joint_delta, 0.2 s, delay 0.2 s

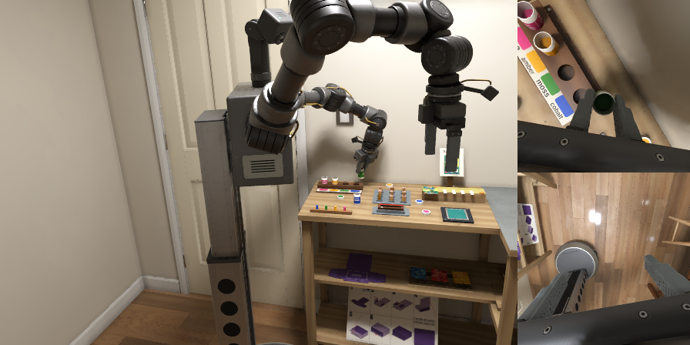R joints -20 137 25 104 -74 41 129, 440 -456 1334, 0 0 -100, 0 -100 0, 110. L joints 82 50 -117 62 -75 -6 -134, 473 620 941, -20 35 -92, 86 51 1, 27. Torso joints 883. Base. Camera 116 -1307 1611, -7 94 -32, 100 5 -8

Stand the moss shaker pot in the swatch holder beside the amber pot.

R499500500500500499500500 L528579476649471505682496 B500500500
